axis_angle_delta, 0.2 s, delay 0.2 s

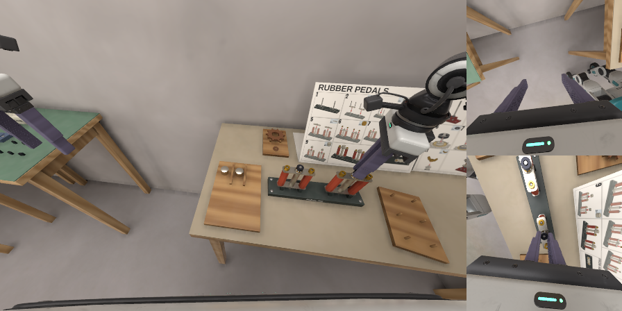R 403 -364 143, 1 0 -100, 86 -50 1, 18. L 433 453 229, 0 0 -100, -22 -98 0, 92. Base. Head -1 48. Camera 148 -1 501, 67 -1 -75, -2 -100 0

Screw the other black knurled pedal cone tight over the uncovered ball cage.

right position: 0.0 -0.1 -0.2; rotation: 0.00 0.04 -1.00 12.0; gripper: 0.0
left position: 0.0 0.0 0.0
